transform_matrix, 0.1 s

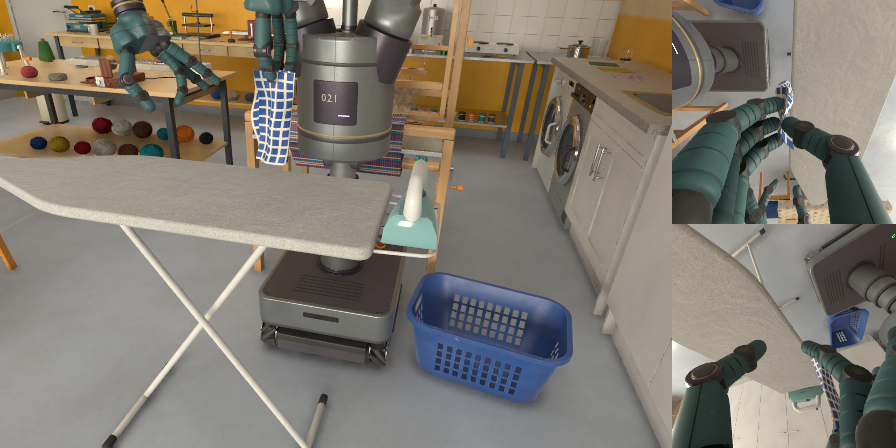R 471 -435 1045, 13 35 -93, -87 49 6, 60, tips 0 -46 232, 37 164 207, 0 43 235, -37 164 207. L 463 -104 1140, 0 0 -100, 100 0 0, 0, tips 0 11 229, 37 -13 234, 0 -18 233, -37 -13 235. Camera 1642 345 1340, -87 -19 -46, -23 97 3
right matrix: -0.476 -0.869 0.133 0.471 -0.798 0.490 0.350 -0.435 -0.370 0.060 -0.927 1.045; gripper: 0.060; thumb: 0.000 -0.046 0.232; index: 0.037 0.164 0.207; middle: 0.000 0.043 0.235; ring: -0.037 0.164 0.207
left matrix: -0.001 1.000 -0.004 0.463 1.000 0.001 -0.001 -0.104 -0.001 -0.004 -1.000 1.140; gripper: 0.000; thumb: 0.000 0.011 0.229; index: 0.037 -0.013 0.234; middle: 0.000 -0.018 0.233; ring: -0.037 -0.013 0.235

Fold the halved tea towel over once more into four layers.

right index: 0.037 0.164 0.206
left matrix: -0.001 1.000 -0.003 0.463 1.000 0.001 -0.001 -0.104 -0.001 -0.003 -1.000 1.140; thumb: 0.000 -0.001 0.223; middle: 0.000 -0.003 0.227
